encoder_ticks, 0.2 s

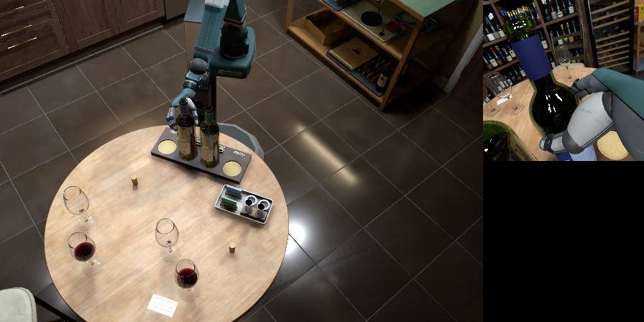R joints 105 10 128 -23 69, -52 -563 205, 38 -76 -53, -89 -45 0, 63, tips 16 8 124, 20 86 125, 4 87 125. Torso joints 677. Base. Camera 228 -1587 1451, -3 58 -81, 99 12 4
3242,2157,3504,1790,2836,63,16,8,124,20,86,125,4,87,125,677,0,0,2048

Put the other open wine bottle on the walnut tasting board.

3243,2151,3504,1796,2835,49,20,40,118,21,66,123,4,75,123,677,0,0,2048
